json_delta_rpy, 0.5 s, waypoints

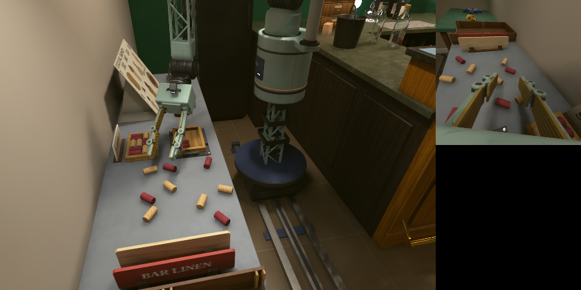R 679 636 95, 33 77 -54, 92 -40 -2, 60. Base. Camera 640 1371 625, -16 -80 -58, -98 20 -1

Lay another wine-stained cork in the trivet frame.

{"arm": {"position": {"x": 52.7, "y": 107.3, "z": -15.7}, "rotation": {"roll": 0.3, "pitch": -1.5, "yaw": -18.8}}, "base": {"forward": 0.0, "left": -0.1, "turn_left": 0.0}}
